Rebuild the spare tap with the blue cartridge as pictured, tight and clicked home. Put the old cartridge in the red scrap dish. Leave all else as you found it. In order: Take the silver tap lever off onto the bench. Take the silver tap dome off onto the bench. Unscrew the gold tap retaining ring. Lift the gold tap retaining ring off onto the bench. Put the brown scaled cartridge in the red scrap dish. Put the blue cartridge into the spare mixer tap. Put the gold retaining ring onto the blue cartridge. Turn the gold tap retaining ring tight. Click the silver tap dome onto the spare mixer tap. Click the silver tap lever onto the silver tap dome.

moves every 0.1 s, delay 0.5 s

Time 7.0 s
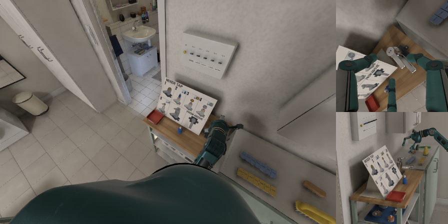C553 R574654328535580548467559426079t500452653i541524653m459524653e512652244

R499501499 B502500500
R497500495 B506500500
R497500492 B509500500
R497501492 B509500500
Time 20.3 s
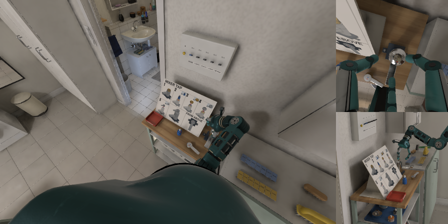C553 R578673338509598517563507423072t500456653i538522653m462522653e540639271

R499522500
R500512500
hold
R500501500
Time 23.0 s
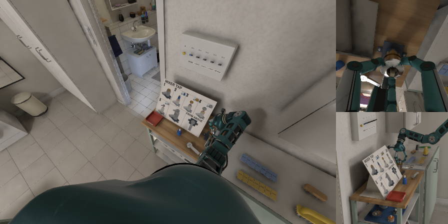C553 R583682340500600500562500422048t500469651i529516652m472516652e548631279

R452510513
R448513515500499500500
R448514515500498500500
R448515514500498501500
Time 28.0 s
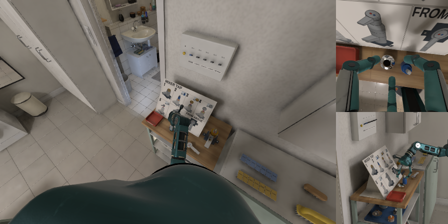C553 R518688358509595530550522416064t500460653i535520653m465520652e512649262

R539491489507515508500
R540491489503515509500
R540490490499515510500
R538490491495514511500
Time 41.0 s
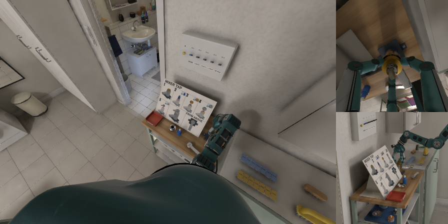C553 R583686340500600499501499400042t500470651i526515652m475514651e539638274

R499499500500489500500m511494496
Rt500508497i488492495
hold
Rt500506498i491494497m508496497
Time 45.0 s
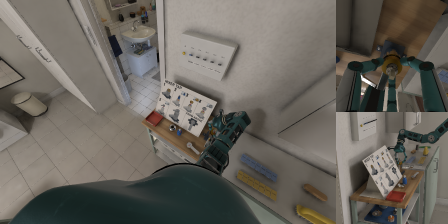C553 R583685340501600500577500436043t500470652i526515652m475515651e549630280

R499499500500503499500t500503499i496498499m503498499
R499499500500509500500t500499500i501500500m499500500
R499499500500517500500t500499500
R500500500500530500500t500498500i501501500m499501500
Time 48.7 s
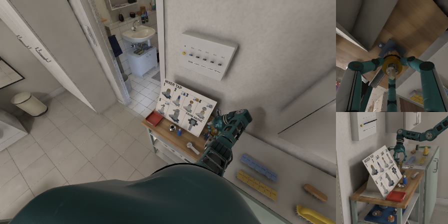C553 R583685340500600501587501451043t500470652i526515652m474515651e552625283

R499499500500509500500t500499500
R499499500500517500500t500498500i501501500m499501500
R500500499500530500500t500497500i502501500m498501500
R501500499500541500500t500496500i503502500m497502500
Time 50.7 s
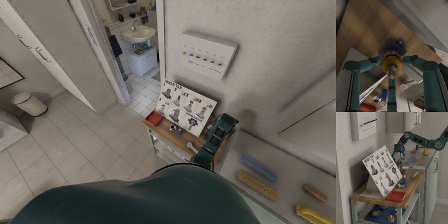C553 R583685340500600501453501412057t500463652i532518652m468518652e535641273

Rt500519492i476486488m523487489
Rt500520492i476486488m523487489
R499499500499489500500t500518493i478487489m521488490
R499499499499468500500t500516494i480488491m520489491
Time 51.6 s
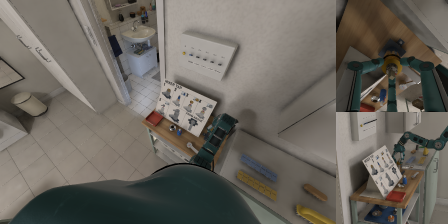C553 R583685340500600500459500409042t500470651i525515651m475514651e535640273

R500500500500448501500t500513495i483490493m516491493
R499499500500460501500i484490493
R499499500500481500500
hold
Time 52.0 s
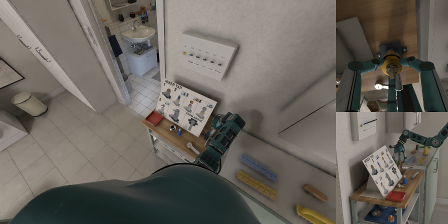C553 R583685340501600499530499405042t500470651i525515651m475514651e543636275

R499499500500500500500m515491494
hold
hold
Rt500506498i492495497m508495497
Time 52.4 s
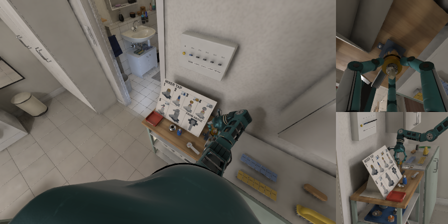C553 R583685340500600500585500447042t500470651i525515651m475515651e552625283

R499499500500502500500t500500501i500500501m501500500
R499499500500509500500t500499500i501500500m499500500
R499500500500517500500t500499500i501501500m499501500
R500500500500530500500t500498499i501501499m499501499
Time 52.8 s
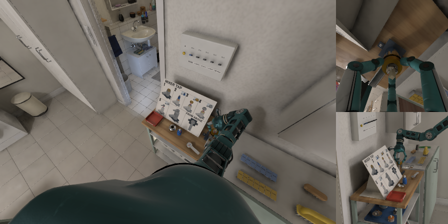C553 R583685340500600500587500451042t500470651i526515651m475515651e552624284

R500500500500541499500t500497500i501501500m498501500
R500500499500545499500i502501500m498501500
R499500499500546500500t500498500i502501500m498501500
R500500500501547500500t500498500i502501500m498501500
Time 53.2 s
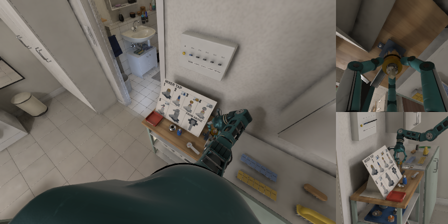C553 R583685340500600500582500443046t500469652i527516652m473516652e551625283

R500500501500547499500t500498501i502501501m498501501
R499500501500546499500t500498501m498501501
R499500500500543500500i501501500
R499500500501527500500
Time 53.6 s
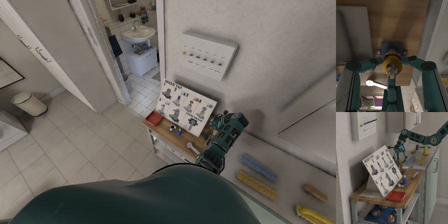C553 R583685340500600499536499407051t500466652i529517652m471517651e545634277

hold
hold
R500501500499500500500
hold
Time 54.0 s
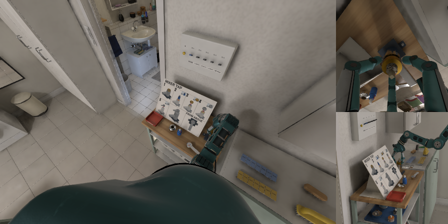C553 R583685340500600500468500405056t500464653i531518653m469518652e537640273

R500500500
Rt500503500i498499500m502499500
Rt500505500i496498500m504498500
Rt500505500
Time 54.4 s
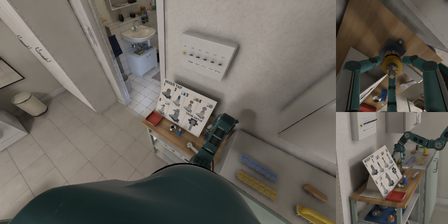C553 R583685340500600501453501412056t500464653i532518652m469518652e535641273

Rt500504500i496498500m504498500
Rt500503499i497498499m503498499
Rt500509497i490494497m510494497
R500500500500496500500t500511496i488493495m512493495
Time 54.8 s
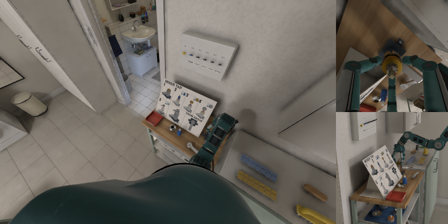C553 R583685340500600500453500412054t500465653i531518652m470518652e535640273

R499500499500478500500
R499500499500460500500t500509497m510494496
R500500499500450500500i490494496m509495497
R500499499500448501500
R500500500500448501500
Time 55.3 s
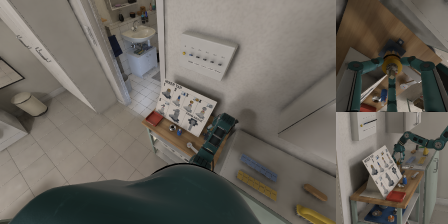C553 R583685340500600500453500412044t500469652i527515652m474515652e535640273

R500500500500448501500
R500499500500448501500
R500500500500452501500
R500499500500470500500
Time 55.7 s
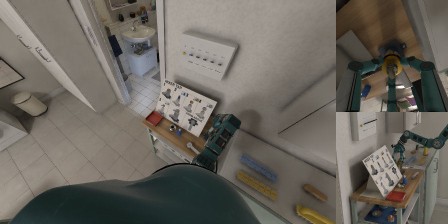C553 R583685340501600500501500400043t500470652i526515651m475514651e539638273

R499499500500489500500
hold
hold
R500500500500501500500t500507498i492495497m508496497
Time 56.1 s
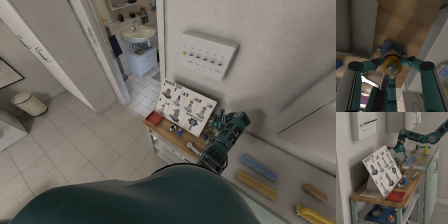C553 R583685340500600500571500430043t500470652i526515651m475515651e549629280

R500500500500502500500t500502499i497498499m503498499
R499499500500509500500t500499500i501500500m499500500
R499499500500517500500t500499500i501501500m499501500
R500500500500530500500t500498500i501501500m499501500
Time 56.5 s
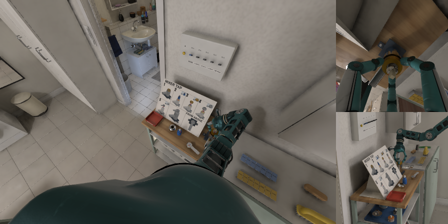C553 R583685340500600500587500451043t500470652i526515651m475515652e552625284

R500500500500541500500t500497500i502501500m498501500
R500500500500545499500t500496500i503502500m497502500
R499500500500546499500i502501500
R499500500500546500500t500498500i502501500m497502500
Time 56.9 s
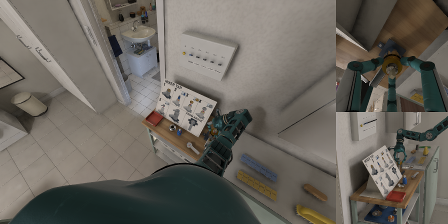C553 R583685340500600500584500446045t500469652i527516652m474515652e551625283

R499500500501546500500
R500500500500547499500t500499500
R500500500500544499500
R499500501501527500500
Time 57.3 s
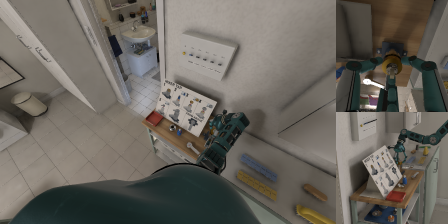C553 R583685340500600500544500410051t500466652i530517652m471516652e545634277

R499500501
hold
hold
Rt500504500i497498500m503498500
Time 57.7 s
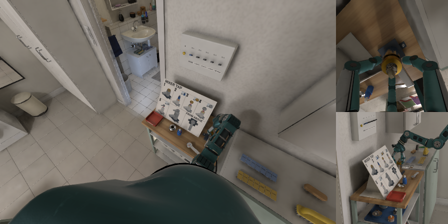C553 R583685340500600500475500403056t500464652i531518652m469518652e537640273

hold
Rt500504500m503498500
Rt500504501i497498501m503498501
Rt500503499i496498499m504498499
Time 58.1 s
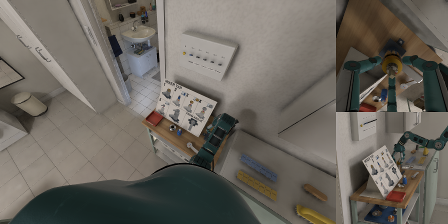C553 R583685340500600501453501412056t500463652i531518652m468518652e535641273

Rt500512496i485491495m515491495
Rt500519492i476486489m523487489
Rt500517494i480488491m519489491
R500500500499489500500t500514495i483490492m516491493
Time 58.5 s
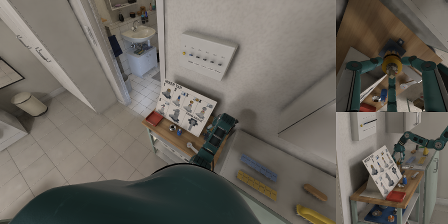C553 R583685340500600500453500412049t500467652i529517652m471517652e535641273

R500500499499468500500t500512496i485491494m513492495
R500500499500454500500t500510497i487492495m511494496
R500500499500449500500t500509497i488493495m510494496
R500500500500449500500i489493496m509495496
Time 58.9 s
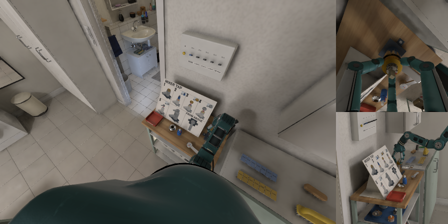C553 R583685340500600500453500411042t500470652i526515652m476514651e535641273

R500500500500448501500t500508497i490494496m508495497
R500500500500448501500m508495497
R500500500500449501500m508495497
R500500500500461501500t500509497i489493495m509494496
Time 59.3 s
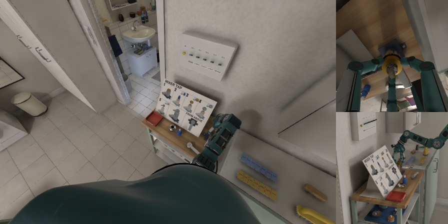C553 R583685340501600500501500400042t500470652i526515652m475514651e538639273

R499500500500481500500i488492495m510494496
R499499500500495500500t500510497i487492495m511493496
Rt500511496i487491494m512493495
Ri486491494
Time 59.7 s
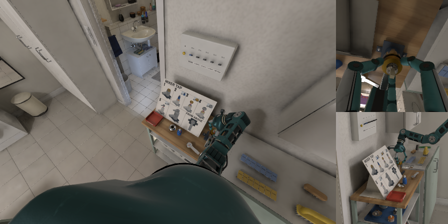C553 R583685340501600500571500430043t500470652i526515652m475514651e548631279

Rt500505499i493495498m506496498
Rt500499500i500500501m500500501
R499500500500505500500i501500500m499500500
R499500501500512500500t500499500i501501500m499501500
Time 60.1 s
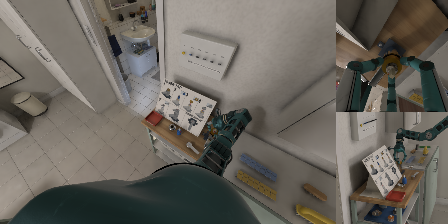C553 R583685340500600500587500451043t500470652i526515652m475514651e552625284

R500500501500523500500t500498500i501501499m498501499
R501500500500536499500t500497500i502501500m498501500
R500500499500544499500t500497500i502501500m498501500
R499500500500546500500t500498500m497502500
R499500500500546500500t500498500i502501500
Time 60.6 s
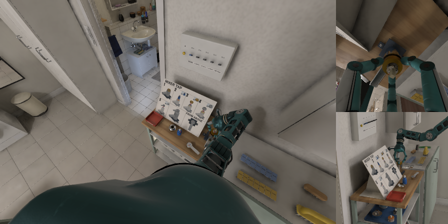C553 R583685340500600500584500446046t500469652i528516652m474515652e552625283

R500500500500546500500m498501500
R500500500500547499500t500498500
R500500500500547499500m499501500
R499500501501536499500
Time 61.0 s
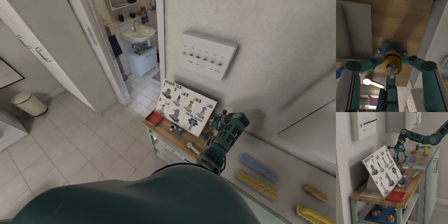C553 R583685340500600500544500410051t500466652i530517652m471516652e546633278

R499500501501517500500
R499500500500504500500
hold
hold
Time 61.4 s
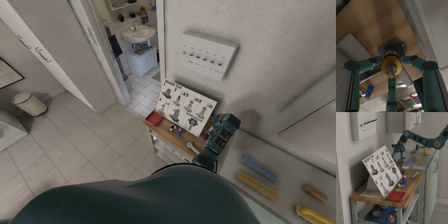C553 R583685340500600499475499403056t500464652i531518652m469518652e538639273

Rt500504500i496498500m503498500
hold
Rt500504500
Rt500504501i497498501m503498501
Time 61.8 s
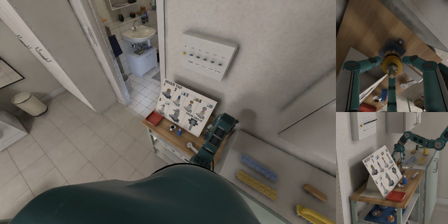C553 R583685340500600500453500412057t500463652i531518652m468518652e535640273

Rt500502500i497498500m502499500
Rt500511496i485492494m514492495
Rt500519492i476486488m523487489
R500500500t500517493i478487489m520489491
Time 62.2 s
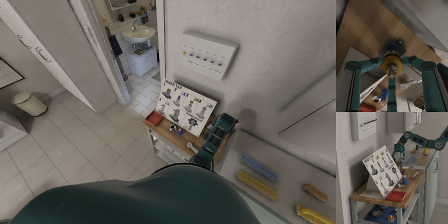C553 R583685340500600500453500412050t500467652i528516652m471517652e535641273

R500500500500489500500t500514495i481489491m516491493
R500500499500468500500t500512496i483490493m514492494
R500500499500453500500t500511496i484491493m513493495
R500500500500449500500i485491494m512493495
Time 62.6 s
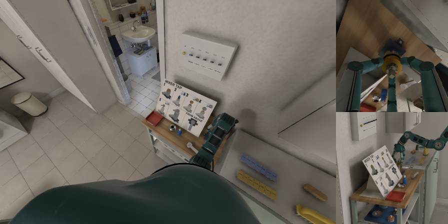C553 R583685340500600500453500412043t500470652i526515652m475514651e535640273

R500500500500449501500t500510496i486491494m511494495
R500500500500448501500m511494496
R500500500500448500500i486491494
R500500501500449500500t500511497i485491494
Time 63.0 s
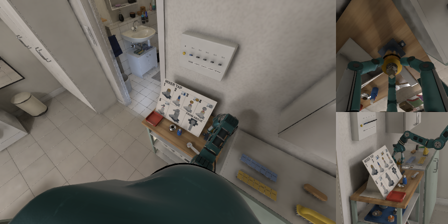C553 R583685340501600500482500402042t500470652i526515652m476514651e537640273

R499500501500460501500t500512496i484490493m512493495
R499500501500480501500
Rt500511496i485490493
Ri485490494
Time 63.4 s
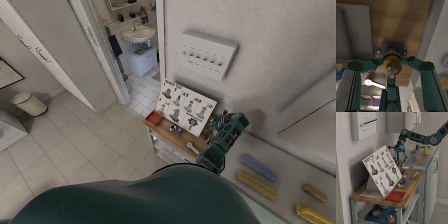C553 R583685340500600500556500417042t500470651i526515652m475514651e545634277

Ri486490494m512493495
R499500500t500505498i493495497m506496498
R499500500500501500500t500499500i499500500m501500500
R499500500500506500500i501500500m499500500
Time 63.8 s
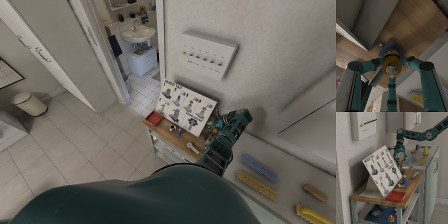C553 R583685340500600500587501451042t500470652i526515652m475514651e552625284

R499500501500513500500t500499500i501500500m499501500
R500500501500523499500t500498500i501501500m498501500
R500500500500536499500t500497500i502501500m498501500
R500500499500544500500m498501500
R500500500500546500500t500498500i502501500m497502500
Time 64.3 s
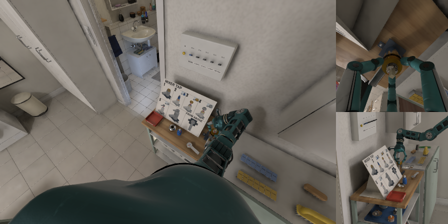C553 R583685340500600500587500451044t500469652i527516652m475515651e552624284

R500500500500546499500t500498500i502501500
R499500500500547499500
R499500500500547500500t500498501m498501501
R499500500500546500500
